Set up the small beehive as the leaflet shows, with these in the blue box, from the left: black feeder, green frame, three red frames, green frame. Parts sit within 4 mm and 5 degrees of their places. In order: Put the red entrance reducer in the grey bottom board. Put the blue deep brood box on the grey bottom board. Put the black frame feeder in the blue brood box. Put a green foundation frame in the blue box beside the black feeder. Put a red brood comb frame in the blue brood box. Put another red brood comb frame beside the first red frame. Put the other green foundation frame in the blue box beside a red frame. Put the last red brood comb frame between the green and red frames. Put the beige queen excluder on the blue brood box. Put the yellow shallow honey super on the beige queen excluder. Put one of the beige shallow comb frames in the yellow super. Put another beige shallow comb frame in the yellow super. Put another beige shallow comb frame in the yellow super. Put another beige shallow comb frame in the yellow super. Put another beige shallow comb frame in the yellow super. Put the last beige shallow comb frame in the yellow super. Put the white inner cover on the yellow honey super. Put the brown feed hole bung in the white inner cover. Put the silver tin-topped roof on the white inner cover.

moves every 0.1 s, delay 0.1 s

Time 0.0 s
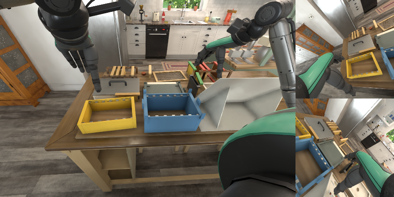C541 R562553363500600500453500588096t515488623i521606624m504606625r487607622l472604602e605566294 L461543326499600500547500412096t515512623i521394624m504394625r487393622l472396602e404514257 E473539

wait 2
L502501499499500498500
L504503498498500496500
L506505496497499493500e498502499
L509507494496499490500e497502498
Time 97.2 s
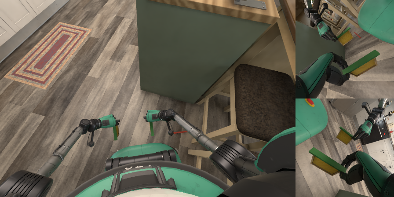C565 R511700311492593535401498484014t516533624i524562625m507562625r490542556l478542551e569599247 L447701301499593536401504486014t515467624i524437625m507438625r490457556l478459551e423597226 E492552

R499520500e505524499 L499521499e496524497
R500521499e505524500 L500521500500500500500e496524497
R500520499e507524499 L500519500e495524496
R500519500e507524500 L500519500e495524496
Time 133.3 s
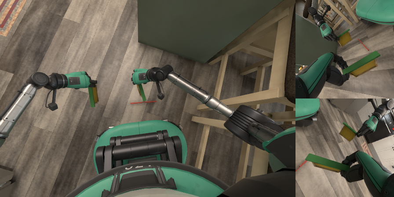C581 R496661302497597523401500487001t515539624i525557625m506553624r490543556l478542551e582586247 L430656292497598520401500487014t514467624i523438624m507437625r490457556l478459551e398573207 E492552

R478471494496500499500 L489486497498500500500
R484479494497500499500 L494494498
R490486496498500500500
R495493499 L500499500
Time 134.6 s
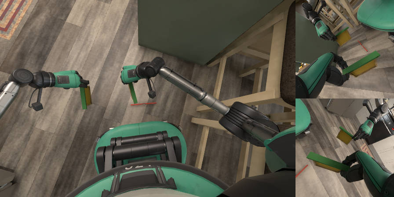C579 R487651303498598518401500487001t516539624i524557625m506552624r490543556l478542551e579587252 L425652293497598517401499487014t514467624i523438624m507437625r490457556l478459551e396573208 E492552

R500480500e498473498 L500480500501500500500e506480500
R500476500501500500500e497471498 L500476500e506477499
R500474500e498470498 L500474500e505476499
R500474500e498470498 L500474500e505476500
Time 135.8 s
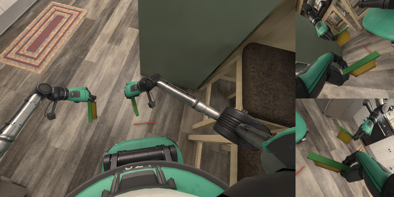C568 R484661321497598518401500485001t516539624i524557625m506552624r490543556l478542551e571590268 L422662311497598518401500486014t514467624i523438624m507437625r490457556l478459551e402583226 E492552

R500480500t503515495e495474497 L500480499e506478501
R500479499e495474497 L500479500e506478501
R500479499e495474496 L500479500e506478502
R500480499e494475496 L500480499e506477502
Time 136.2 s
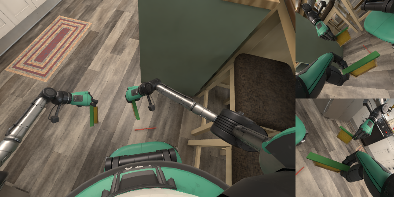C565 R483664326497598519401500485001t515539624i524557625m506552624r490543556l478542551e568591272 L421665316497598518401500486014t514467624i523438624m507437625r490457556l478459551e404585231 E492552

R501480500e495475497 L501480499e505477501
R501480500e495475497 L501480499e505478502
R500480500e494475497 L500480500e506478502
R500479500e495475497 L500479500e506478502
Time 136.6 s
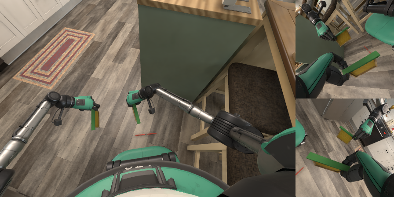C562 R482667331497598518401500485001t515539624i524557625m506552624r490543556l478542551e565591275 L420668321497598518401499486014t514467624i523438624m507437625r490457556l478459551e405587237 E492552

R500479500e495476497 L500479499e506478502
R500479499e495476497 L500479499e505478502
R500480499e494476497 L500480499499500500500e505477503
R501481499e494476497 L501480500e505477503
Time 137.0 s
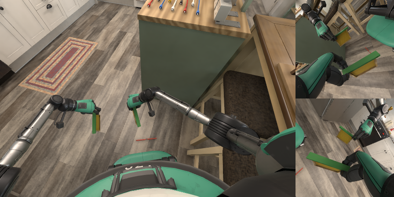C559 R481669335497598518401500485001t515539624i524557625m506552624r490543556l478542551e562591278 L419670325497598518401499486014t514467624i523438624m507437625r490457556l478459551e407588242 E492552

R500480500e494476497 L500480500e505478502
R500479500e495477497 L500480499e505478501
R501478500500500499500e495477497 L500479499t505477491i499513495e504478501
R500479500e495477497 L500480499e505478502
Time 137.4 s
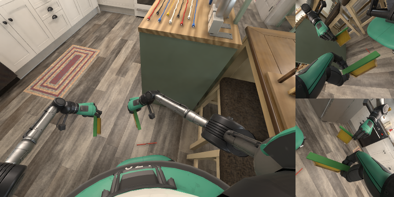C557 R481670339497598518401500485001t515539624i524557625m506552624r490543556l478542551e560591280 L419672328497598517401499486014t515467624i523438624m507437625r490457556l478459551e408588246 E492552

R500481499e495477497 L500480500e505478502
R500480499e496477497 L501479499e504478502
R501479500e495477497 L501479499e504478502
R500479499499500500500e494477497 L500480499e505478503
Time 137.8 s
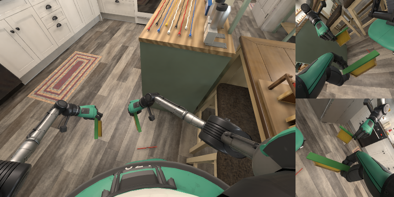C555 R480671342497598518401500485001t515539624i524557625m506552624r490543556l478542551e557591282 L418673331497598517401499486014t516467624i524438624m507437624r490457556l478459551e410589250 E492552

R500481499e494478497 L500480499499500500500e505478503
R500482500e494478497 L500482499e505479504
R500485500e493478497 L500485500e507479505
R500488500e493481498 L501488500e507481505
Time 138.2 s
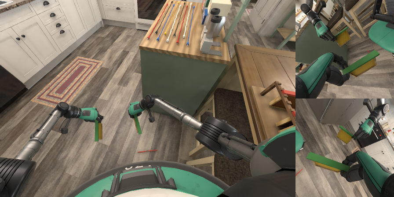C554 R480673344497598517401500485001t515539624i524557625m506552624r490543556l478542551e553591284 L418675334497599517401499486014t516467624i524438624m507437624r490457556l478459551e412589254 E492552

R501492499e495488498 L500492500e504488503
R500496499e498496498 L500496499e502496501
Lt502477491
L500499500
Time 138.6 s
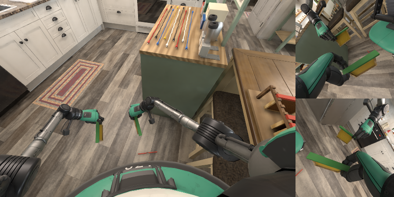C554 R480675344497598517401500485001t515539624i524557625m506552624r490543556l478542551e552591284 L418676334497599517401499486014t516467624i524438624m507437624r490457556l478459551e413589256 E492552

hold
hold
R503487501499504500500 L501487501500497500500
R506474502499508500500 L503474503499493499500
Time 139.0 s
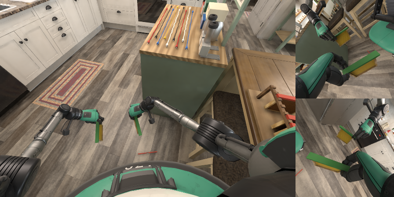C554 R481673344498599517401500487001t515539624i524557625m506552624r490543556l478542551e554592283 L418674334497599517401499484014t515467624i524438624m507437624r490457556l478459551e413590253 E492552

R509462503499511500500 L505462503498489499500
R510455504498513501500 L506454504498486499500
R511451504497514501500 L507450504498486499500
R511451505497514501500 L506450505498486499500
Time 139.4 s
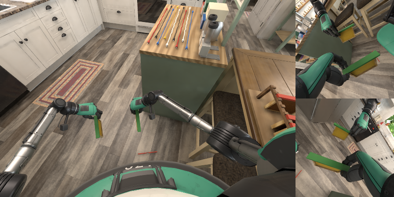C554 R485655346500599515400499506001t515539624i524557625m506552624r490543556l478542551e566592281 L420656336495599513406500466014t515467624i524438624m507437624r490457556l478459551e407590244 E492552

R511451505498514500500 L506451505498485498500
R511451505498514500500 L506451505498485498500
R512451506497515500500 L507450505498486499500
R513452507497515500500 L507450506498485499500
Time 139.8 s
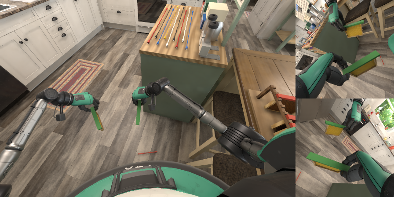C554 R491634348503599511404500527001t515539624i524557625m506552624r490543556l478542551e573591280 L423635338494599510416500446014t515467624i524438624m507437624r490457556l478459551e403588240 E492552

R513452508498514500500 L507451507498485499500
R514453510498514500500 L508452509498485498500
R515457511498516501500 L508457510498484498500
R515461511498517501500 L507462510499483498500
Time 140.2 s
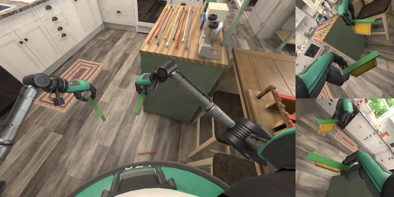C554 R497614352504600508413500548001t515539624i524557625m506552624r490543556l478542551e576588283 L426615341494600506431500428014t515467624i524438624m507437624r490457556l478459551e401586242 E492552

R515463512499517501500 L508464511499483498500
R516464513499517501500 L508464511499482498500
R517465514499518501500 L508465512499482499500e508499520
R518465515499518501500 L508465513499483499500
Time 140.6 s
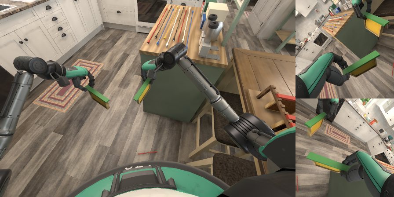C554 R504598358504600505429499570001t515539624i524557625m506552624r490543556l478542551e576586287 L430599346495600503452501412014t515467624i524438624m507437624r490457556l478459551e403585250 E492552

R518465515499517501500 L509465514499483498500
R518464515499517501500 L509464514500482498500
R518464515500518501500 L509465513500482499500
R518465515500518501500 L508465513499483499500
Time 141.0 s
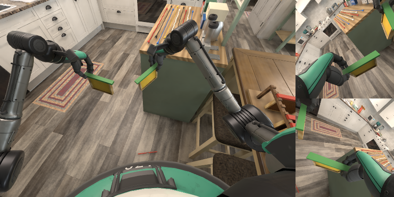C554 R512583364503600503450499586001t515539624i524557625m506552624r490543556l478542551e575581292 L433584352497600502477501403014t515467624i524438624m507437624r490457556l478459551e407582261 E492552

R518465515499518501500 L508465513499483498500
R518465515499517501500 L508466513499483498500
R517467515499516501500 L508468513499484499500
R516470513499515501500i497486495m500498499 L508470511500485499500
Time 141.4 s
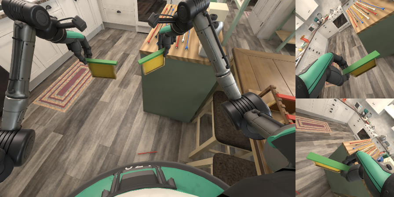C554 R520569370501600501473500596001t515539624i524557625m506552624r490543556l478542551e572574299 L437570358499600500503500400014t515467624i524438624m507437624r490457556l478459551e412575274 E492552

R512477509500512501500 L506478508500489499500
R507485505500507500500 L504486505500493500500
R503493502500503500500 L501493502
L500497500
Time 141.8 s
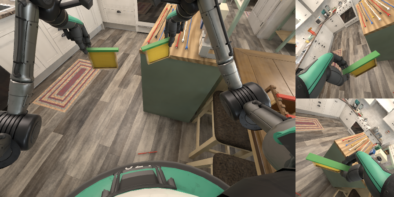C554 R523562373500600500485500599001t515538624i525557625m506552624r490543556l478542551e570570303 L439563360500600500515500401014t515467624i524438624m507437624r490457556l478459551e415571279 E492552

hold
hold
B501500499
B501500495
B500500490
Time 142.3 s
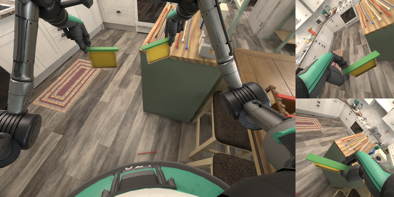C554 R523562373500600500486500599001t515538624i525557625m506552624r490543556l478542551e571570303 L439563360500600500515500401014t515467624i524438624m507437624r490457556l478459551e415571279 E492552

B499500484
B500500479
B500500474
B500500468
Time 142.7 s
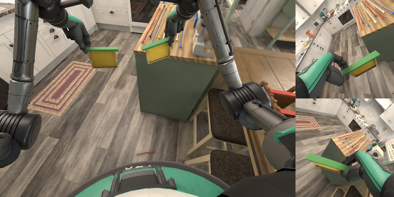C554 R523562373500600500485500599001t515538624i525557625m506552624r490543556l478542551e571570303 L439563360500600500515500401014t515467624i524438624m507437624r490457556l478459551e415571279 E492552

B500500463
B500500459
B500500454
B500500449
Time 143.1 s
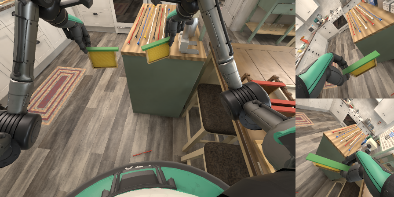C554 R523562373500600500485500599001t515538624i525557625m506552624r490543556l478542551e571570303 L439563360500600500515500401014t515467624i524438624m507437624r490457556l478459551e415571279 E492552

B500500444
B500500440
B500500437
B500500434
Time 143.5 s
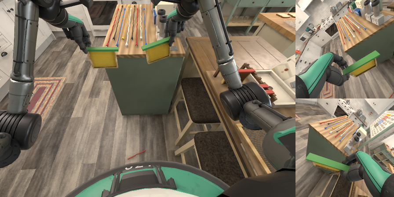C554 R523562373500600500485500599001t515538624i525557625m506552624r490543556l478542551e571570303 L439563360500600500515500401014t515467624i524438624m507437624r490457556l478459551e415571279 E492552

B500500430
Rt505515494m500498498 B500500426
B500500424
B500500422
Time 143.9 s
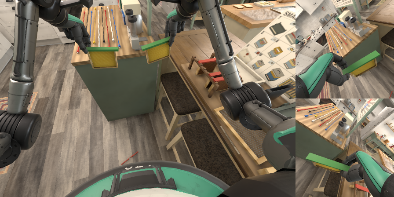C554 R523562373500600500485500599001t516538624i525557626m506552623r490543556l478542551e571570303 L439563360500600500515500401014t515467624i524438624m507437624r490457556l478459551e415571279 E492552

B500500419
B500500417
B500500416
B500500415
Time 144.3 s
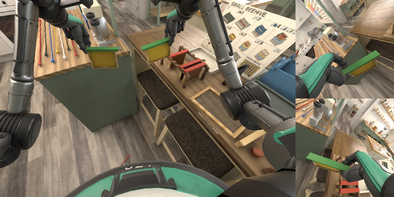C554 R523562373500600500485500599001t516538624i525557626m506552623r490543556l478542551e571570303 L439563360500600500515500401014t515467624i524438624m507437624r490457556l478459551e415571279 E492552

Ri496486494m500499500 B500500414
B500500414
B500500414
B500500414
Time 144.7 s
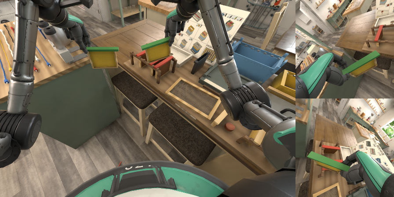C554 R523562373500600500485500599001t516538624i524557625m506551623r490543556l478542551e571570303 L439563360500600500515500401014t515467624i524438624m507437624r490457556l478459551e415571279 E492552

Rt503516495m500501501 B500500415
Lm499510496 B500500416
B500500417
B500500419
